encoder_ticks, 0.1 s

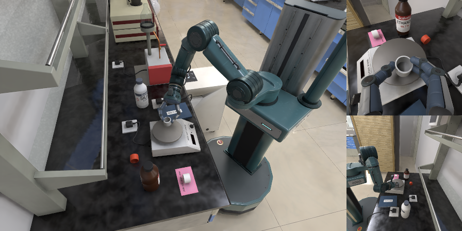R joints 4 78 50 110 55 69 -75, 406 -202 112, 70 50 -52, 60 -80 5, 26, tips 0 -22 123, 10 17 123, -10 19 123. Torso joints 615. Camera 760 265 765, -43 -52 -73, -77 63 1
2088,2933,2621,3304,2675,2832,1193,26,0,-22,123,10,17,123,-10,19,123,615

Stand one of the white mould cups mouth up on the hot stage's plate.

2089,2933,2625,3302,2675,2829,1191,24,0,-20,122,10,17,123,-10,16,122,615
